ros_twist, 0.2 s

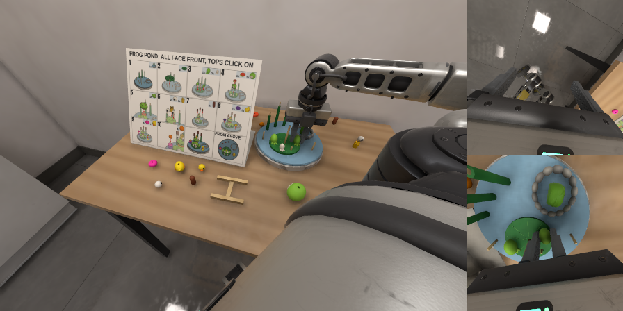R 288 -474 52, 0 0 -100, -78 -63 0, 21. L 380 311 133, 0 0 -100, 70 -71 0, 110. Base. Head -40 47. Camera 101 -51 406, 53 -44 -73, -64 -77 0

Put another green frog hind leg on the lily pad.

right_twist: {linear: {x: -0.001, y: 0.000, z: 0.008}, angular: {x: 0.00, y: 0.00, z: 0.00}}
right_gripper: {position: 0.011}
left_twist: {linear: {x: 0.000, y: 0.000, z: 0.000}, angular: {x: 0.00, y: 0.00, z: 0.00}}
left_gripper: {position: 0.110}
cmd_vel: {linear: {x: 0.000, y: 0.000}, angular: {z: 0.00}}
head: {pan: 0.00, tilt: 0.00}
